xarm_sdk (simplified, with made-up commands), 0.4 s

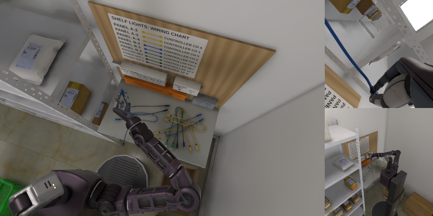R 471 -72 1318, 95 29 16, -29 96 2, 1, tips 11 30 105, 13 49 106, 6 37 53, -9 36 47, -18 35 43. Base. Camera 250 -314 1977, 31 10 -94, 31 -95 1
arm.set_servo_cartesian([471.4, -71.8, 1317.8, 7.0, 80.9, 24.0])
arm.set_gripper_position(8)
arm.move_thumb(10.9, 29.7, 104.5)
arm.move_index(13.1, 48.7, 105.8)
arm.move_middle(5.6, 37.4, 52.9)
arm.move_ring(-8.7, 36.1, 47.0)
arm.move_little(-18.4, 35.2, 42.9)
base.move(0.0, 0.0, 0.0)

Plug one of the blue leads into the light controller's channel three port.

arm.set_servo_cartesian([466.3, -77.9, 1445.0, 26.1, 68.7, 46.0])
arm.set_gripper_position(0)
arm.move_thumb(13.0, 44.1, 99.6)
arm.move_index(16.1, 34.7, 100.0)
arm.move_middle(5.6, 37.4, 52.8)
arm.move_ring(-8.7, 36.2, 46.7)
arm.move_little(-18.1, 35.2, 43.0)
base.move(0.2, 0.2, 0.0)
